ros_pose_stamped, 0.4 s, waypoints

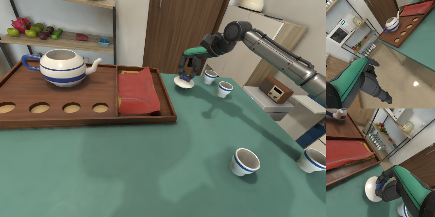R 655 -399 59, 1 0 -100, 97 23 1, 12, tips 15 32 124, 25 59 126, 5 60 125, -10 42 57, -22 41 52. L 510 391 152, 1 0 -100, -86 50 -1, 69, tips 15 11 123, 15 -103 124, 6 -44 75, -10 -40 66, -21 -39 59. Base. Head -29 20. Camera 257 -45 323, 62 -45 -64, -44 -88 19
right_pose: {position: {x: 0.6549, y: -0.3986, z: 0.0593}, orientation: {x: 0.619, y: 0.785, z: 0.003, w: 0.003}}
right_gripper: {position: 0.0124}
right_thumb: {thumb_x: 0.0150, thumb_y: 0.0317, thumb_z: 0.1243}
right_index: {index_x: 0.0246, index_y: 0.0585, index_z: 0.1261}
right_middle: {middle_x: 0.0055, middle_y: 0.0596, middle_z: 0.1249}
right_ring: {ring_x: -0.0097, ring_y: 0.0418, ring_z: 0.0567}
right_little: {little_x: -0.0216, little_y: 0.0408, little_z: 0.0517}
left_pose: {position: {x: 0.5102, y: 0.3906, z: 0.1524}, orientation: {x: -0.498, y: 0.867, z: -0.004, w: 0.002}}
left_gripper: {position: 0.0692}
left_thumb: {thumb_x: 0.0148, thumb_y: 0.0107, thumb_z: 0.1235}
left_index: {index_x: 0.0150, index_y: -0.1035, index_z: 0.1241}
left_middle: {middle_x: 0.0061, middle_y: -0.0435, middle_z: 0.0746}
left_ring: {ring_x: -0.0097, ring_y: -0.0399, ring_z: 0.0658}
left_little: {little_x: -0.0215, little_y: -0.0388, little_z: 0.0591}
base: {forward: 0.0000, left: 0.0000, turn_left: 0.000}
head: {pan: -0.499, tilt: 0.352}

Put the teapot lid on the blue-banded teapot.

right_pose: {position: {x: 0.6639, y: -0.3583, z: 0.1393}, orientation: {x: 0.623, y: 0.782, z: 0.003, w: 0.000}}
right_gripper: {position: 0.0005}
right_thumb: {thumb_x: 0.0170, thumb_y: 0.0488, thumb_z: 0.1191}
right_index: {index_x: 0.0222, index_y: 0.0481, index_z: 0.1226}
right_middle: {middle_x: 0.0054, middle_y: 0.0530, middle_z: 0.1216}
right_ring: {ring_x: -0.0098, ring_y: 0.0419, ring_z: 0.0566}
right_little: {little_x: -0.0213, little_y: 0.0408, little_z: 0.0516}
left_pose: {position: {x: 0.5095, y: 0.3909, z: 0.1518}, orientation: {x: -0.498, y: 0.867, z: -0.001, w: 0.003}}
left_gripper: {position: 0.0694}
left_thumb: {thumb_x: 0.0149, thumb_y: 0.0107, thumb_z: 0.1236}
left_index: {index_x: 0.0149, index_y: -0.1037, index_z: 0.1244}
left_middle: {middle_x: 0.0057, middle_y: -0.0436, middle_z: 0.0748}
left_ring: {ring_x: -0.0098, ring_y: -0.0398, ring_z: 0.0658}
left_little: {little_x: -0.0214, little_y: -0.0394, little_z: 0.0589}
head: {pan: -0.497, tilt: 0.352}
